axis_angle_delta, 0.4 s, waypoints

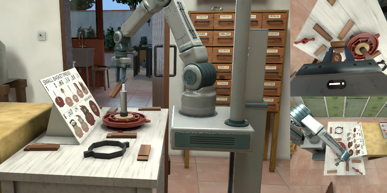R 452 -288 195, 5 4 -100, -76 65 -1, 37. Base. Camera 139 1315 456, 11 -97 -21, -99 -11 0

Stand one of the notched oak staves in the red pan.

position: 5.5 6.2 1.5; rotation: -0.43 0.50 -0.75 25.9; gripper: 2.7
base: 0.0 0.0 0.0
